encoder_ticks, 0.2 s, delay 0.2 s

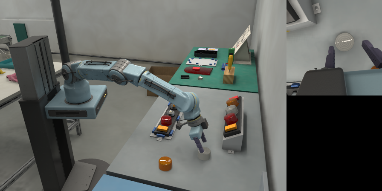R joints 38 74 24 41 -35 51 -22, 749 -384 65, 40 -11 -91, -26 -97 0, 65. Torso joints 538. Base. Camera 595 -1314 719, -10 90 -42, 100 9 -4
2481,2891,2324,2514,1650,2632,1801,65,538,0,0,2048

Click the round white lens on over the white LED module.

2479,2901,2326,2495,1650,2631,1795,65,538,0,0,2048
